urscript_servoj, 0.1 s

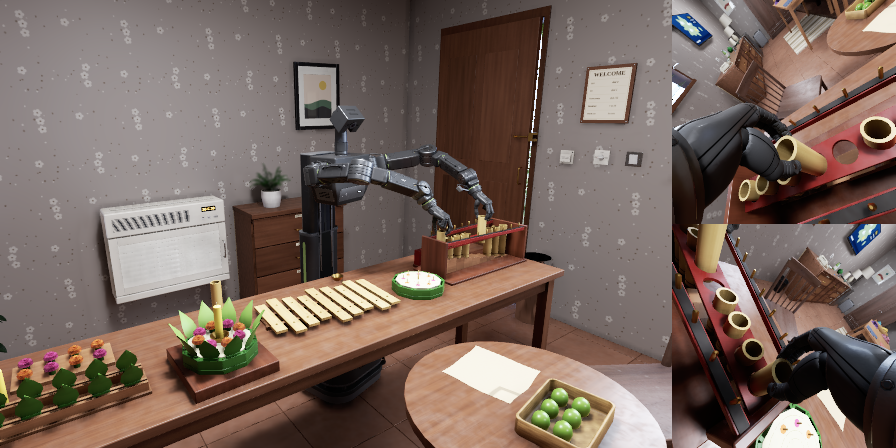R joints 101 14 -114 85 65 -51 71, 600 21 982, 0 1 -100, 97 25 0, 30, tips 13 19 104, 20 61 105, 5 62 105, -9 36 47, -18 35 43. L joints 107 42 -123 75 89 -38 32, 674 278 1009, 1 -1 -100, -100 9 -1, 30, tips 12 -17 104, 19 -59 105, 5 -60 105, -9 -36 47, -18 -35 43. Torso joints 749. Base. Camera 1428 -1624 1488, -63 73 -25, 76 65 -1
servoj([1.7602, 0.2465, -1.9940, 1.4917, 1.1402, -0.8915, 1.2478]) # right
rq_move(161) # right
set_thumb([0.013, 0.019, 0.104]) # right
set_index([0.020, 0.061, 0.105]) # right
set_middle([0.005, 0.062, 0.105]) # right
set_ring([-0.009, 0.036, 0.047]) # right
set_little([-0.018, 0.035, 0.043]) # right
servoj([1.8625, 0.7384, -2.1534, 1.3027, 1.5504, -0.6673, 0.5661]) # left
rq_move(160) # left
set_thumb([0.012, -0.017, 0.104]) # left
set_index([0.019, -0.059, 0.105]) # left
set_middle([0.005, -0.060, 0.105]) # left
set_ring([-0.009, -0.036, 0.047]) # left
set_little([-0.018, -0.035, 0.043]) # left
set_torso([0.749])
set_base([0.000, 0.000, 0.0000])

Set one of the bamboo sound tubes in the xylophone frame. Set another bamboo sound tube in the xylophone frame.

servoj([1.7450, 0.2429, -1.9999, 1.4868, 1.1220, -0.8838, 1.2589]) # right
rq_move(209) # right
set_thumb([0.015, 0.040, 0.097]) # right
set_index([0.019, 0.052, 0.104]) # right
set_middle([0.005, 0.051, 0.101]) # right
set_little([-0.018, 0.034, 0.043]) # right
servoj([1.7860, 0.7227, -2.1664, 1.2837, 1.4821, -0.5992, 0.6180]) # left
rq_move(207) # left
set_thumb([0.013, -0.034, 0.100]) # left
set_index([0.019, -0.053, 0.104]) # left
set_middle([0.005, -0.050, 0.102]) # left
set_little([-0.018, -0.034, 0.044]) # left
set_base([0.000, 0.000, -0.0001])
